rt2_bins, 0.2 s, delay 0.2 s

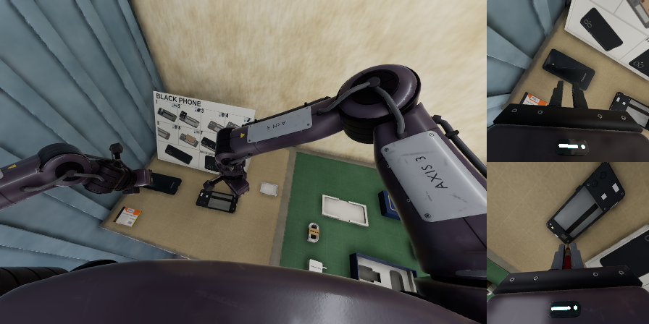R 415 66 907, 0 0 -100, 72 69 0, 10. L 401 382 971, 44 12 -89, 26 -97 0, 17. Base. Head 5 54. Camera 125 10 1511, 58 5 -81, 9 -100 0

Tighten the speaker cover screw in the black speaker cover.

0 128 128 128 128 128 44 255 128 128 128 128 128 128 215 128 128 128 128 128
